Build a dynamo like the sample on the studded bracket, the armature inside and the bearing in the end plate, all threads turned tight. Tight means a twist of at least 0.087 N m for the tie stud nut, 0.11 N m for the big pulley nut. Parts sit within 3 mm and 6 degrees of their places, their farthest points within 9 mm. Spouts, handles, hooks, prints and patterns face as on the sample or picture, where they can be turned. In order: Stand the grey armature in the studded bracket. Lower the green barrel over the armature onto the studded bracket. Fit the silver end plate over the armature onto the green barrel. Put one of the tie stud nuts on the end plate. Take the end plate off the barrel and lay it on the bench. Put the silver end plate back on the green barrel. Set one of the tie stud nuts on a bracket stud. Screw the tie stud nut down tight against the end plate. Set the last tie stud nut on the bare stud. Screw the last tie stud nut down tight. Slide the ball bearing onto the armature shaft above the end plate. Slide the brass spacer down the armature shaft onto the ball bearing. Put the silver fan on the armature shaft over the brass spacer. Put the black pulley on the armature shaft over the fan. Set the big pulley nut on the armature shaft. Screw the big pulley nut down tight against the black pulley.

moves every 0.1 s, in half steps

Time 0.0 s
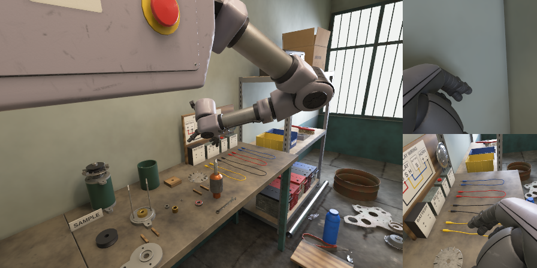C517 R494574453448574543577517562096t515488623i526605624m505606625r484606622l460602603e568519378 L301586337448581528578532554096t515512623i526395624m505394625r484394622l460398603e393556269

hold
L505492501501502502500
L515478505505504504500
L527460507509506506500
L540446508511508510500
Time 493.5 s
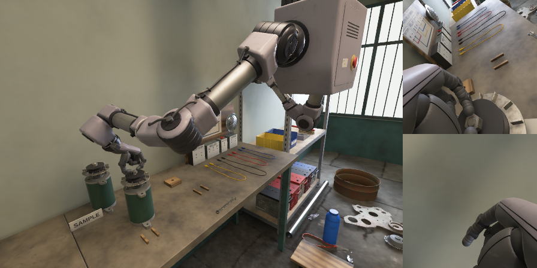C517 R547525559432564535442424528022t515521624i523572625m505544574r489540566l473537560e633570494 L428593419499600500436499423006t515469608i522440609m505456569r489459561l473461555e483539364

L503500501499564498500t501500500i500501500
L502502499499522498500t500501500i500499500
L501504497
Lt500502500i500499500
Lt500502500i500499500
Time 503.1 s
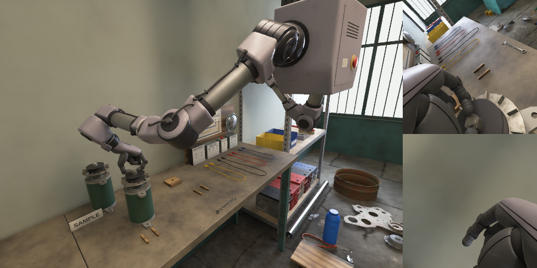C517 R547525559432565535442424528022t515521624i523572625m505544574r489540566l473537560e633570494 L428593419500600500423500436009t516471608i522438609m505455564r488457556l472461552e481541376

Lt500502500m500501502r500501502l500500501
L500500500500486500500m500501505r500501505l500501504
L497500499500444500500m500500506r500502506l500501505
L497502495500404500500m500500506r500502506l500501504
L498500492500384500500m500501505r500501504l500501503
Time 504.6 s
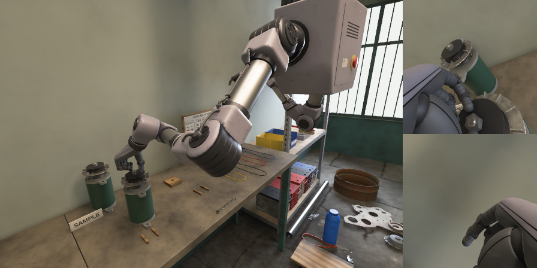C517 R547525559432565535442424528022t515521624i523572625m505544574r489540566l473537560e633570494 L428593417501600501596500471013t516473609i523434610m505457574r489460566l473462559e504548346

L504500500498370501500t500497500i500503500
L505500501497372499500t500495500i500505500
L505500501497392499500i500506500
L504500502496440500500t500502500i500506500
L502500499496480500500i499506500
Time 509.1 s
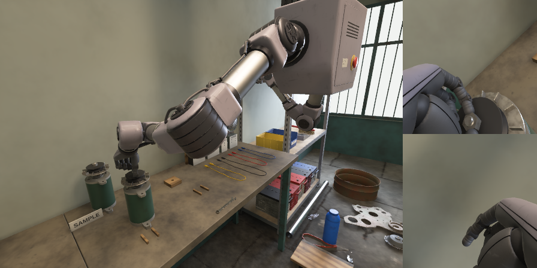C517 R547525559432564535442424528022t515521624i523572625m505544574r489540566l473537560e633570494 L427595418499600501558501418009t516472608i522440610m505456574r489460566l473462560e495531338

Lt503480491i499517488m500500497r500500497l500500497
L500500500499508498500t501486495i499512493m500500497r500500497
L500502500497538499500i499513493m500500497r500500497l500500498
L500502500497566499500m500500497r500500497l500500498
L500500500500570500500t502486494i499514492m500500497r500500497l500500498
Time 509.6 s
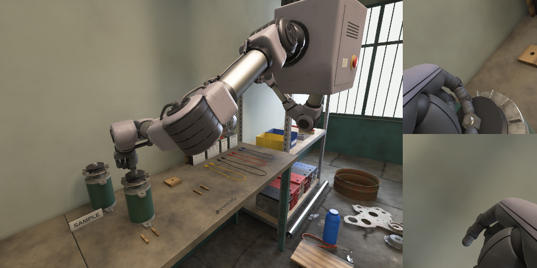C517 R547525559432564535442424528022t515521624i523572625m505544574r489540566l473537560e633570494 L427595418500600499537500407006t516469608i522441609m505456569r489460562l473462556e492529340

L501500502502562499500t502483492i499517490m500500497r500500497l500500498
L501500502500554500500t502480490i499519487m500500497r500499497l500499498
L503500501500552500500t502477488i498522485m500500497r500499497l500499498
L503500501500550500500t503475486i498524482m500500497l500499498
L503500501499548498500t502472483i498526479r500499498l500499498
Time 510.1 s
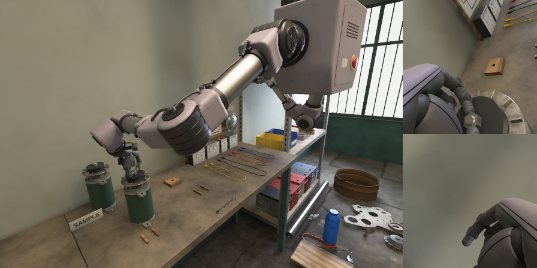C517 R547525559432564535442424528022t515521624i523572625m505544574r489540566l473537560e633570494 L427595418499600501490500401006t518470609i522440610m505456565r488459557l473461553e488534349

L504502500499534498500m500499498
Li498527478r500499499l500499499
Lr500499500l500499499
hold
Lt503477487i498523483
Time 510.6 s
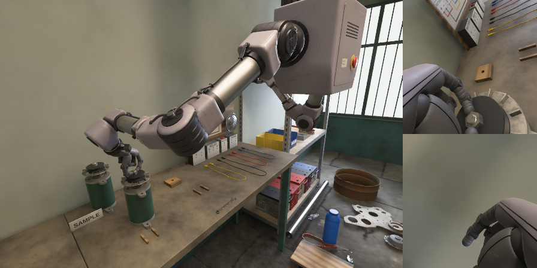C517 R547525559432564535442424528022t515521624i523572625m505544574r489540566l473537560e633570494 L427595419500600501476501403007t515470609i522440611m505455563r488457556l472460551e486536354

Lt502491496i499510495
Lt501500500i500499500
Lt501501500
Lt501502500
Li500499500
Lt501502500i500497500
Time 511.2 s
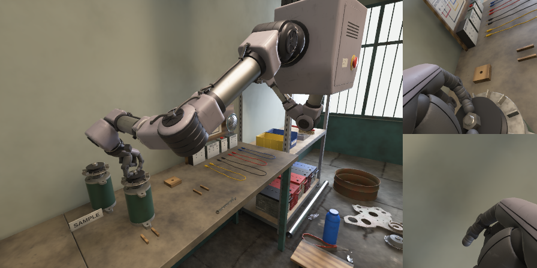C517 R547525559432564535442424528022t515521624i523572625m505544574r489540566l473537560e633570494 L428595418500600500475500403010t516472609i522438611m505455563r488457556l472460551e486536353

Lt501504499i501494499m500501503r500501502l500501502
Lt500503499m500501507r500501505l501502505
Lt499501500i500496499m500502507r500501505l501503506
Lt499498500i500499500m500500506r500501506l500502505
Li500501500m500500505r500501505l500500504
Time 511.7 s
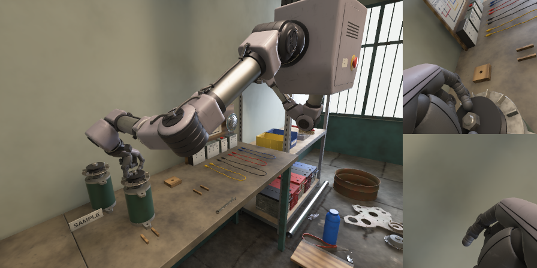C517 R547525559432565535442424528022t515521624i523572625m505544574r489540566l473537560e633570494 L428595418500600500475500403014t516474608i523432610m505457571r489459563l473463557e487536353

Li500502500r500501504
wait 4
L499500498
hold
hold
hold
L500498500t500503500i500497500
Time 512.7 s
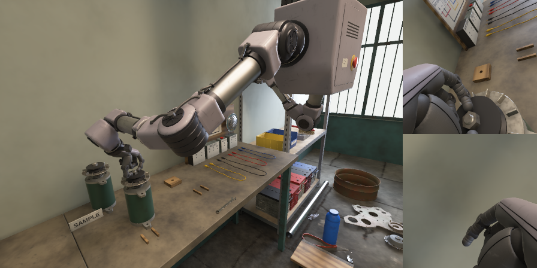C517 R547525559432565535442424528022t515521624i523572625m505544574r489540566l473537560e633570494 L428595418500600500475500403013t516473608i523434609m505457574r489460566l473462559e486536353

L500492500
L500478500
L502464503t500502500i500498500
L508450516505496501500t500503500i500497500
L517442532513492502500
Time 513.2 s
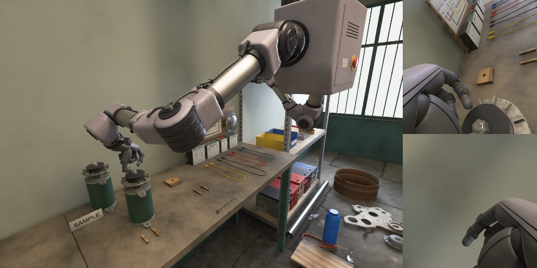C517 R547525559432564535442424528022t515521624i523572625m505544574r489540566l473537560e633570494 L428588420499600501476501403018t515477608i523430609m505457574r489460566l473462559e485531350

L532444553522488501500
L543450572531482500500
L555458591537478499500
L559464598539476500500
L563466604543476502500
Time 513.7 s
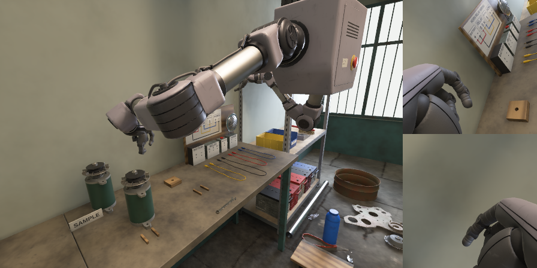C517 R547525559432565535442424528022t515521624i523572625m505544574r489540566l473537560e633570494 L439576440496596526492526404021t515478608i523428609m505457574r489460566l473462559e486522341

L562468603543476502500
L564468606543474502500
L561468605543474502500
L562468607543474502500
L559470602540474501500
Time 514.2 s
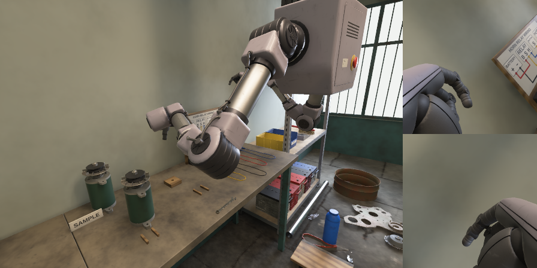C517 R547525559432565535442424528022t515521624i523572625m505544574r489540566l473537560e633570494 L455567467486581557511559420021t515478608i523428609m505457574r489460566l473462559e506553352

L554472593536476502500
L548476579530480503500
L532484553520488502500
L520490533514492501500
L507496515
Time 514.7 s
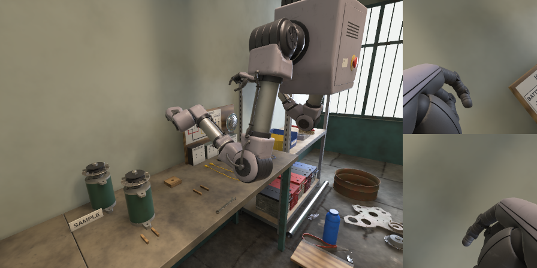C517 R547525559432564535442424528022t515521624i523572625m505544574r489540566l473537560e633570494 L465560485475565572521576438021t515478608i523428609m505457574r489460566l473462559e533573379

L503500505
hold
hold
hold
hold
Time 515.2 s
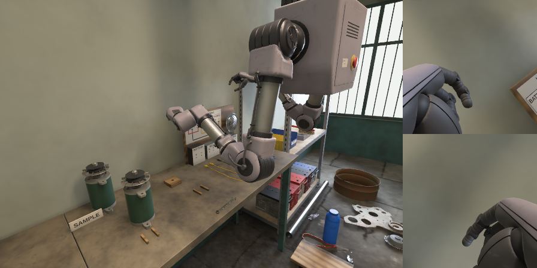C517 R547525559432565535442424528022t515521624i523572625m505544574r489540566l473537560e633570494 L465560486475564572521577439021t515478608i523428609m505457574r489460566l473462559e534573381

hold
hold
hold
hold
hold
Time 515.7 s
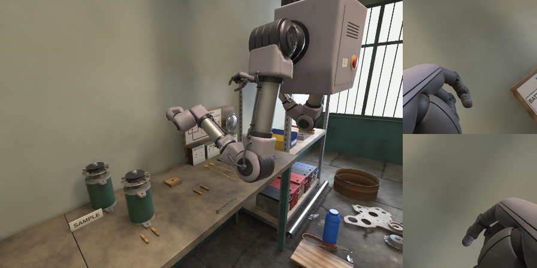C517 R547525559432565535442424528022t515521624i523572625m505544574r489540566l473537560e633570494 L465560486475564572521577439021t515478608i523428609m505457574r489460566l473462559e534573381

done
